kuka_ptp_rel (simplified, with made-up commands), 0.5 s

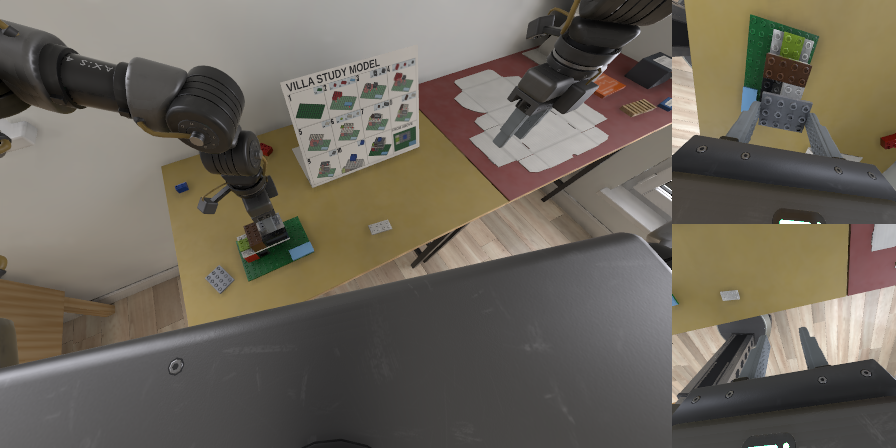R joints 148 59 -131 128 -82 28 -43, 383 -408 314, 0 1 -100, 24 -97 -1, 42. L joints 103 12 -111 120 -69 2 -59, 418 94 133, 1 1 -100, 97 26 1, 63. Torso joints 746. Camera 113 -14 622, 45 -10 -89, -21 -98 0

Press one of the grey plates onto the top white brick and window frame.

R: PTP_REL {A1 0.02, A2 0.15, A3 -0.08, A4 -0.06, A5 -0.06, A6 -0.06, A7 -0.20}
L: PTP_REL {A1 -1.31, A2 -1.52, A3 -0.30, A4 -0.33, A5 0.20, A6 -1.46, A7 0.31}
L: GRIP(47.6)
